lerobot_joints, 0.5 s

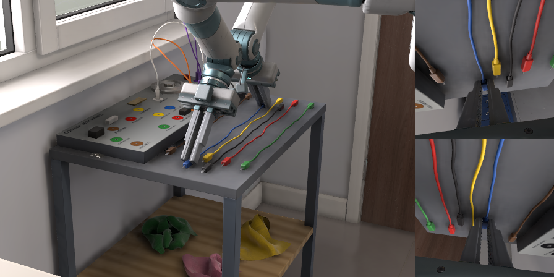R joints 92 10 -130 97 85 -92 -1, 544 -201 798, 0 -66 -75, 100 -1 0, 11. L joints 92 15 -129 100 81 -92 -3, 549 240 798, 1 66 -75, -100 1 -1, 11. Torso joints 698. Base. Camera -82 1503 1394, 39 -84 -36, -90 -43 1
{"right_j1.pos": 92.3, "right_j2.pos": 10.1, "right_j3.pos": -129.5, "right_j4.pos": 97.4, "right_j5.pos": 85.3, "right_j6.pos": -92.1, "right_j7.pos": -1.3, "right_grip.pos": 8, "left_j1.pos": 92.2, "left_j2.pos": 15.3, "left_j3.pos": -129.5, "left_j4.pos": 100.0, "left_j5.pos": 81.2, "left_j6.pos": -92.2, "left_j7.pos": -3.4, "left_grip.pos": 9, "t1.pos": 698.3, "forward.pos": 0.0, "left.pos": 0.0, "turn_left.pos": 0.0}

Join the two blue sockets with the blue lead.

{"right_j1.pos": 96.5, "right_j2.pos": 14.7, "right_j3.pos": -127.4, "right_j4.pos": 103.2, "right_j5.pos": 86.0, "right_j6.pos": -89.0, "right_j7.pos": -0.3, "right_grip.pos": 0, "left_j1.pos": 96.3, "left_j2.pos": 20.9, "left_j3.pos": -126.0, "left_j4.pos": 105.4, "left_j5.pos": 82.4, "left_j6.pos": -89.4, "left_j7.pos": -4.7, "left_grip.pos": 0, "t1.pos": 695.6, "forward.pos": -0.1, "left.pos": 0.2, "turn_left.pos": 0.0}
